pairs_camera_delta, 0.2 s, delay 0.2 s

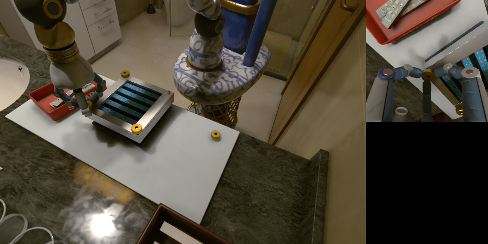R -251 -40 538, -5 65 76, 100 9 -2, 24, tips 0 -19 132, 20 11 132, -16 9 133. Camera 481, 4 -64 -77

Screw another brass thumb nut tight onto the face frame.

position x=+0 y=+0 z=+0 rotation rx=+0.0 ry=+0.7 rz=+0.8 grip=-18 thumb thumb_x=+0 thumb_y=+4 thumb_z=-3 index index_x=-7 index_y=-4 index_z=-4 middle middle_x=+9 middle_y=-5 middle_z=-5
